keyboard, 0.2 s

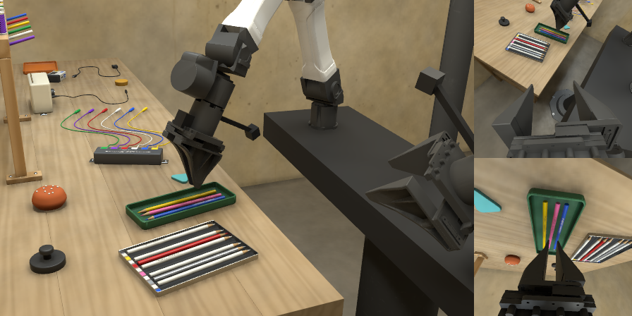R -69 437 946, -39 88 -27, 58 1 -81, 14. L 202 297 663, -56 60 57, 55 -25 80, 75. Camera 489, 1 38 92, 100 -2 0

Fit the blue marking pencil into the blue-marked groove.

R> d1 f1 s1
